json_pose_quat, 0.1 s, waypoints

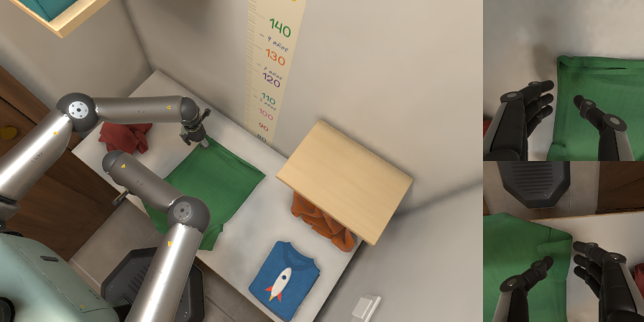R 388 169 66, 0 4 -100, -2 100 4, 32, tips 0 -26 145, 23 24 147, 0 24 146, -23 24 147. L 659 153 64, 1 2 -100, 1 -100 -2, 31, tips 0 25 145, 23 -24 147, 0 -24 147, -23 -24 147. Base. Camera 371 -287 1176, 28 21 -94, 62 -78 1
{"right": {"position": [0.388, 0.169, 0.066], "rotation": [0.002, -0.009, 1.000, 0.019], "gripper": 0.032, "thumb": [0.000, -0.026, 0.145], "index": [0.023, 0.024, 0.147], "middle": [0.000, 0.024, 0.146], "ring": [-0.023, 0.024, 0.147]}, "left": {"position": [0.659, 0.153, 0.064], "rotation": [0.011, -1.000, -0.003, -0.005], "gripper": 0.031, "thumb": [0.000, 0.025, 0.145], "index": [0.023, -0.024, 0.147], "middle": [0.000, -0.024, 0.147], "ring": [-0.023, -0.024, 0.147]}, "base": [0.000, 0.000, 0.000]}

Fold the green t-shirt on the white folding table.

{"right": {"position": [0.385, 0.171, 0.065], "rotation": [0.001, -0.006, 1.000, 0.021], "thumb": [0.000, -0.024, 0.145], "index": [0.023, 0.023, 0.147], "ring": [-0.023, 0.023, 0.147]}, "left": {"position": [0.657, 0.152, 0.062], "rotation": [0.015, -1.000, 0.004, -0.002], "thumb": [0.000, 0.026, 0.145], "index": [0.023, -0.023, 0.147]}}
